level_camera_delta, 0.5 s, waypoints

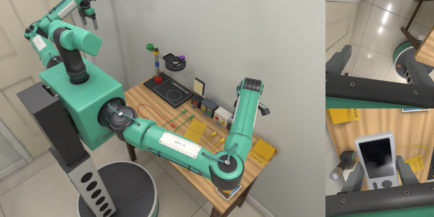R 323 851 701, 0 100 0, -69 0 -73, 57. L -515 757 1488, -1 100 1, 79 2 -62, 100. Base. Camera 1158, -3 73 68, 100 4 0

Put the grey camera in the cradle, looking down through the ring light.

R415443651500504501490 L500500500
